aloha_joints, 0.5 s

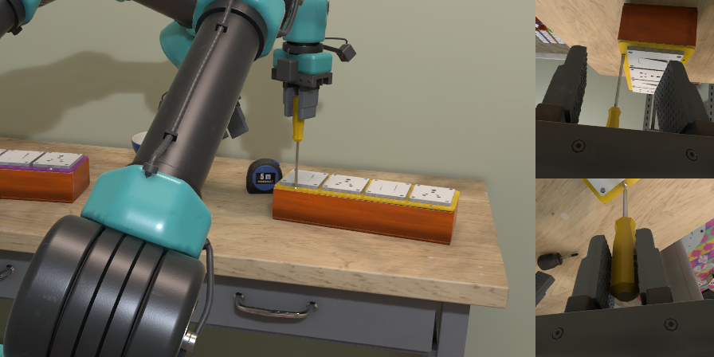R joints -25 62 52 -19 76 -135, 769 19 208, 0 0 -100, -23 -97 0, 20. L joints -4 54 62 13 67 -91, 761 163 147, -4 -53 -85, 100 -2 -4, 57. Camera -400 -595 506, 82 48 -31, 51 -86 3
[-0.071, 0.934, 1.077, 0.229, 1.171, -1.595, 0.60, -0.441, 1.075, 0.905, -0.331, 1.327, -2.364, 0.22]

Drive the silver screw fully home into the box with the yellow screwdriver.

[-0.071, 0.934, 1.077, 0.229, 1.171, -1.595, 0.60, -0.439, 1.074, 0.913, -0.330, 1.321, -2.003, 0.00]
